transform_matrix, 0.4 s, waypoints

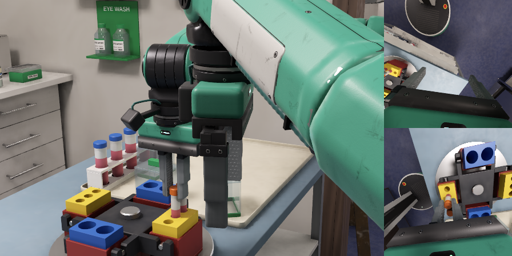R 505 39 1004, 0 0 -100, 95 -30 0, 18. L 379 328 1133, 0 0 -100, 0 100 0, 110. Base. Camera 306 843 1354, 20 -94 -28, -98 -20 -2
right matrix: 0.297 0.955 -0.002 0.505 0.955 -0.297 -0.004 0.039 -0.005 -0.001 -1.000 1.004; gripper: 0.018
left matrix: -1.000 0.000 -0.002 0.379 0.000 1.000 0.000 0.328 0.002 0.000 -1.000 1.133; gripper: 0.110
base: 0.000 0.000 0.000

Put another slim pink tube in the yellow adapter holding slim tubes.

right matrix: 0.298 0.955 -0.002 0.505 0.955 -0.298 -0.003 0.039 -0.003 -0.001 -1.000 1.001; gripper: 0.000
left matrix: -1.000 0.000 -0.002 0.379 0.000 1.000 0.001 0.328 0.002 0.001 -1.000 1.133
